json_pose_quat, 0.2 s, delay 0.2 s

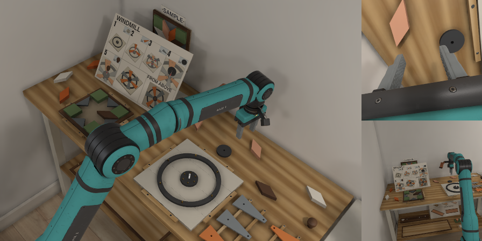R 926 1 97, 0 1 -100, -100 -1 0, 58. Camera 74 -638 1176, 45 54 -71, 81 -59 7
{"arm": {"position": [0.926, 0.001, 0.097], "rotation": [0.002, -0.712, 0.702, 0.003], "gripper": 0.058}}

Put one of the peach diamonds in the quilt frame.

{"arm": {"position": [0.965, -0.040, 0.074], "rotation": [0.003, -0.680, 0.733, -0.001]}}
